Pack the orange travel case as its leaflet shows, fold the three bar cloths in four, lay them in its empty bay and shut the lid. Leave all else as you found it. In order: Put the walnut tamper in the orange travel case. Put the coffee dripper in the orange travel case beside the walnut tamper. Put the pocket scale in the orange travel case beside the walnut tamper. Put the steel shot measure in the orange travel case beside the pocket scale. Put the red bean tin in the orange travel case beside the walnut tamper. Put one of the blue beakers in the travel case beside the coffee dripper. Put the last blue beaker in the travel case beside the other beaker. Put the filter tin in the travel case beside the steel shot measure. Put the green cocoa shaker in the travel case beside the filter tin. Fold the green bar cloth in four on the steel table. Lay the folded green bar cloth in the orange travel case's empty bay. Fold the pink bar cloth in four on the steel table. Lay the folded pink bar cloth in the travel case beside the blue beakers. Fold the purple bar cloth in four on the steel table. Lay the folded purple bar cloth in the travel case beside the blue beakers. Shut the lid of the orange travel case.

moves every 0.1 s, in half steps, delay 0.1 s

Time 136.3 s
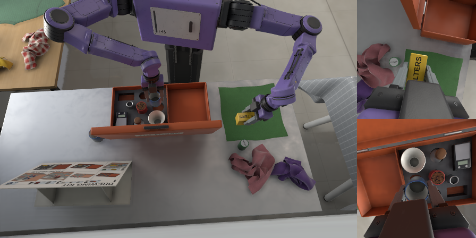C567 R468751383501597475400499494055e394658405 L567742354459591499496500600044e627691430

R506552504
R502542502
R500530502
R500522500
hold
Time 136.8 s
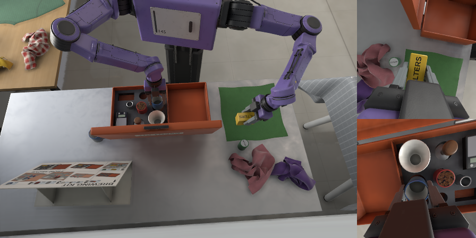C567 R469760383501597475400500494055e396664402 L567742354459591499496500600044e627691430

hold
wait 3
R498502500
R498504500
R500508500
R500510500
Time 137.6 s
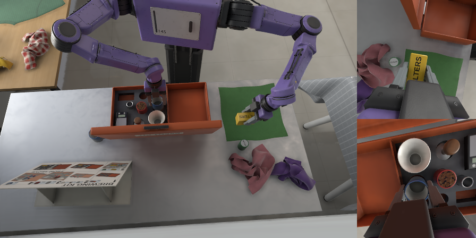C567 R469761383501597475400500494055e396665402 L567742354459591499496500600044e627691430

R500510500
R500510500
R500510500
R500510500
R500510500
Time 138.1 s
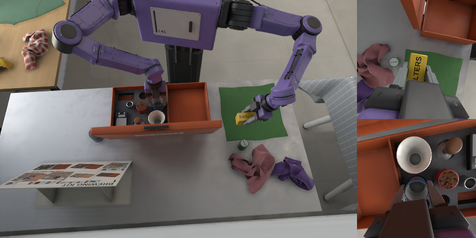C567 R469763383501597475400500494055e397666401 L567742354459591499496500600044e627691430

R500510500
R500510502
R500510502
R500510502
R500510500
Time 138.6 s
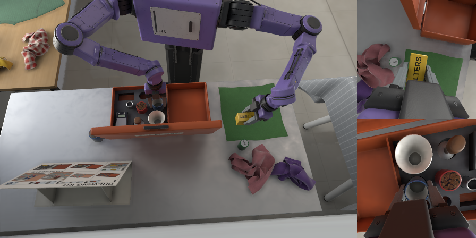C567 R469765383501597475400500494055e397667400 L567742354459591499496500600044e627691430

R500510500
R500508500
R500508500
R500510500
R500510500
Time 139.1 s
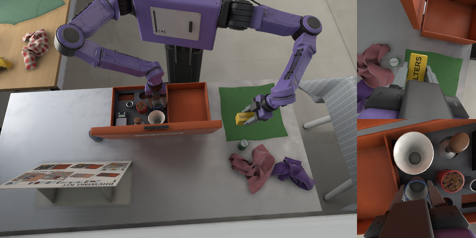C567 R469767383501597475400500494055e398669400 L567742354459591499496500600044e627691430

R498508502
R500500500
hold
hold
hold
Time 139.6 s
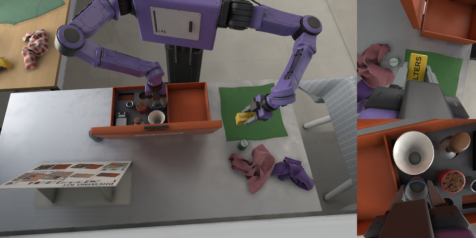C567 R469767383501597475400500494055e398668400 L567742354459591499496500600044e627691430

hold
hold
R498500502500500500510
R498500502500500500506
hold
R500500500
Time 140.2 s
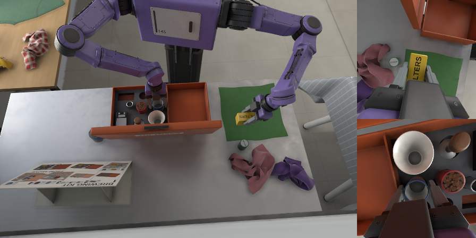C567 R469768383501597475400500494061e398668400 L567742354459591499496500600044e627691430

hold
hold
R500492500
R500484502
R500470502
R498462504500500498503
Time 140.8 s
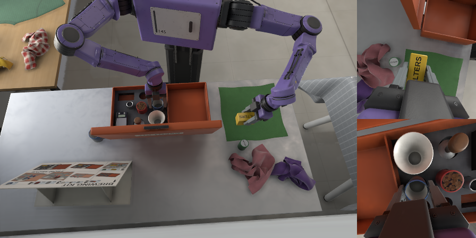C567 R469765383501597475400500494061e397667400 L567742354459591499496500600044e627691430

R492452501
R480446500502500498503e467466532
R462446495506500500500e459466541
R443448490508500501503e444472556
R423454482510500501500e433478569
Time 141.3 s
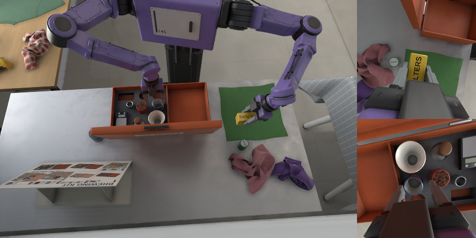C567 R464755383502597477400500494070e391660407 L567742354459591499496500600044e627691430

R405462477512500501500e428490579
R394470474512500501500
R386478471514500501500
R384484467512500501500
R382488465512500501500e454516571
